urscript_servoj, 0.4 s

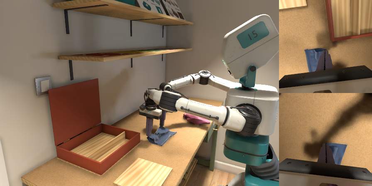R joints 105 15 -110 73 106 -77 -36, 555 -75 48, 7 0 -100, -100 -1 -7, 2. L joints 104 20 -108 74 103 -79 -37, 560 107 49, 7 0 -100, 100 1 7, 2. Torso joints 255. Base. Camera 30 1109 596, 49 -83 -25, -86 -51 -1
servoj([1.8394, 0.2566, -1.9228, 1.2703, 1.8454, -1.3498, -0.6310]) # right
rq_move(252) # right
servoj([1.8204, 0.3411, -1.8899, 1.2979, 1.8051, -1.3704, -0.6503]) # left
rq_move(252) # left
set_torso([0.255])
set_base([0.000, 0.000, 0.0000])

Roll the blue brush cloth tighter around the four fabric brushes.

servoj([1.8069, 0.2504, -1.9297, 1.2475, 1.8168, -1.3138, -0.6397]) # right
rq_move(249) # right
servoj([1.7991, 0.3266, -1.9172, 1.2693, 1.7953, -1.3276, -0.6653]) # left
rq_move(249) # left
set_base([0.000, 0.000, 0.0002])
